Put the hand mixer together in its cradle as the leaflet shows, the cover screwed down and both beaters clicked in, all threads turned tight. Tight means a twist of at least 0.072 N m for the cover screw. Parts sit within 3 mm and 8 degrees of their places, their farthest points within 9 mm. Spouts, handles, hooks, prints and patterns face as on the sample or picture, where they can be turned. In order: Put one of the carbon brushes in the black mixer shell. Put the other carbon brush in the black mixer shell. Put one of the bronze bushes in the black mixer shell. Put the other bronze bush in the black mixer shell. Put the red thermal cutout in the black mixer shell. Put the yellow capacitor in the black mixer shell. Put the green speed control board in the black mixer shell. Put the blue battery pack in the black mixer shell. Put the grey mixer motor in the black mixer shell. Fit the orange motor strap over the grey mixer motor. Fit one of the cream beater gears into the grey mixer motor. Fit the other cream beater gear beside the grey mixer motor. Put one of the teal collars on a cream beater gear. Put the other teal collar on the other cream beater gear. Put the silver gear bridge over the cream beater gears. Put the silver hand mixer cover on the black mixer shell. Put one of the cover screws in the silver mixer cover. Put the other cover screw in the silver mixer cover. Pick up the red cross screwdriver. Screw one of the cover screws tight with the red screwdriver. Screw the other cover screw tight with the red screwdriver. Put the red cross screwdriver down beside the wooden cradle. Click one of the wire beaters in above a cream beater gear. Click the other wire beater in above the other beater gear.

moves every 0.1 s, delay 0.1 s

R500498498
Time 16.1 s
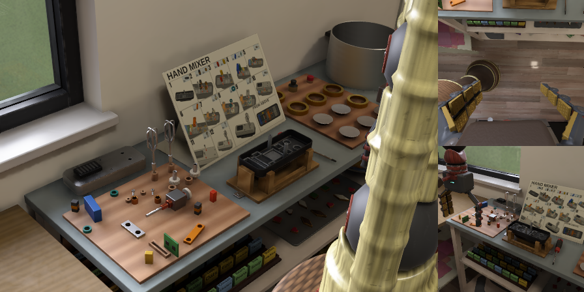C534 R601692526500600500566500575132e581546457

B502499500
B506497500
B509496500
hold
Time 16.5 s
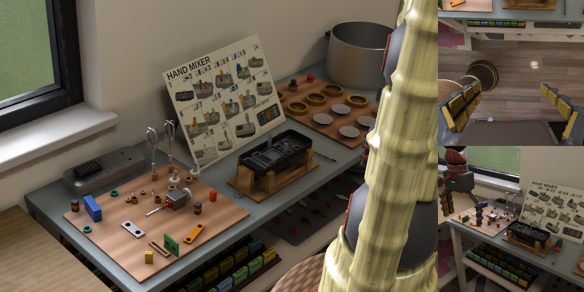C534 R600691528500600500566500575132e580546459

B502499500
B501499500
B502499500
B503499500
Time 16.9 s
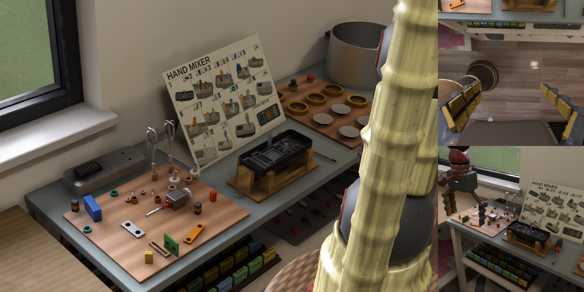C534 R600691528500600500566500575132e579545460

B504498500
B505498500
R500499500 B505498500
B506497500
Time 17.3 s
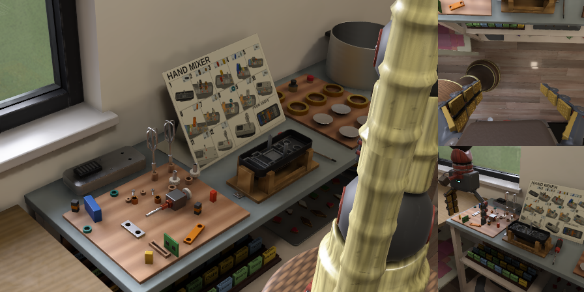C534 R598692531500600499566500575132e578546462

B506497500
B507497500
B508496500
B509496500
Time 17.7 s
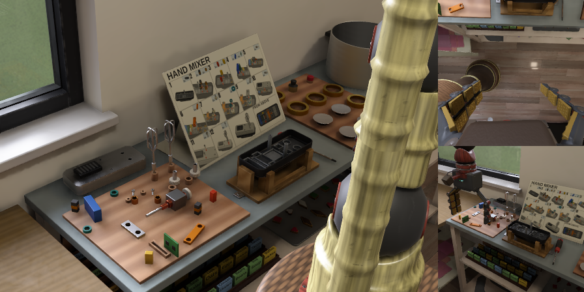C534 R597691534500600500566500575132e577546465

B509496500
B509496500
B509495500
B509495500
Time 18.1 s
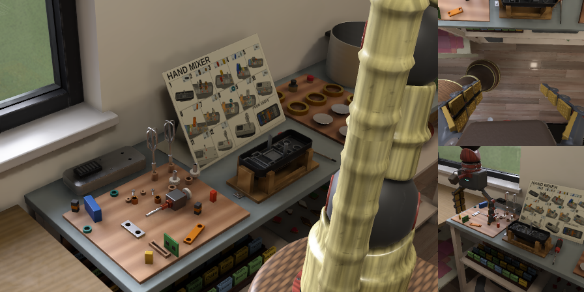C534 R596691538500600500566500575132e575546469

B510496500
B510496500
B510495500
B510495500
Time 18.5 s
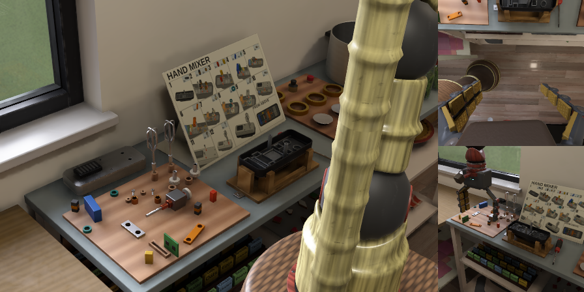C534 R594691542500600500566500575132e574546473

B510496500
B509496500
B509496500
B509496500
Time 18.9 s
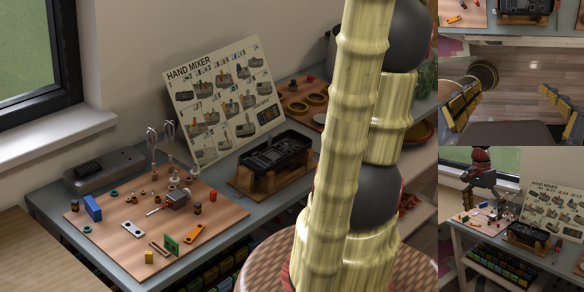C534 R592691546500600500566500575132e572546477

B508496500
B508496500
B507496500
B507497500
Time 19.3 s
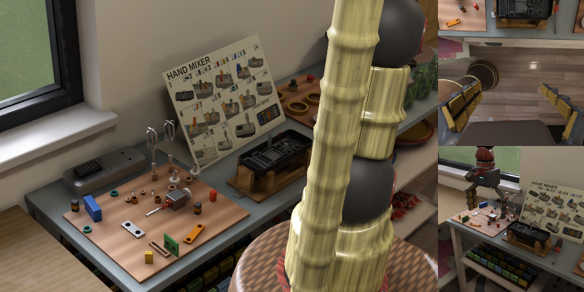C534 R591692550500600500566500575132e570546481

B506497500
B505498500
B504498500
B504498500
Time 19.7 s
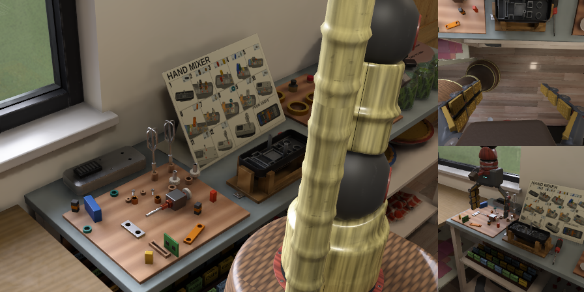C534 R590691552500600500566500575132e569546483

B503498500
hold
B501500500
hold
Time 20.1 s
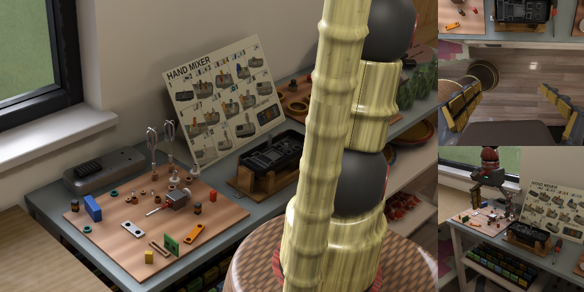C534 R589692553500600500566500575132e569546484

hold
hold
hold
hold
